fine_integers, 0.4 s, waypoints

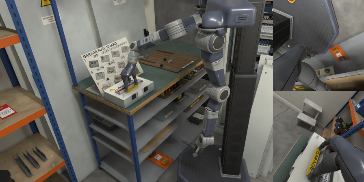R 519 49 950, -9 5 -99, 52 86 0, 51, tips 15 1 126, 15 91 126, 7 43 74, -10 40 66, -21 39 60. L 171 93 512, 72 -58 -38, 49 6 87, 96, tips 15 12 123, 21 -106 124, 4 -106 125, -13 -107 122, -28 -104 102. Base. Camera 162 1231 1616, 23 -84 -50, -97 -21 -10
51859,4908,94992,-8153,-29268,-373,5119,1469,97,12597,1504,9111,12553,653,4320,7405,-989,4044,6591,-2127,3894,5959,17074,9269,51248,15952,11602,3532,9600,1506,1198,12309,2108,-10568,12423,399,-10622,12529,-1253,-10687,12156,-2814,-10439,10221,0,0,0

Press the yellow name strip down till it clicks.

51910,4904,94203,-8153,-29270,-373,4691,1496,292,12488,1505,8283,12558,652,4397,7367,-989,4038,6491,-2126,3892,5861,17077,9251,51252,15957,11602,3536,9600,1506,1198,12309,2108,-10567,12423,399,-10621,12529,-1253,-10687,12156,-2814,-10439,10221,4,1,2
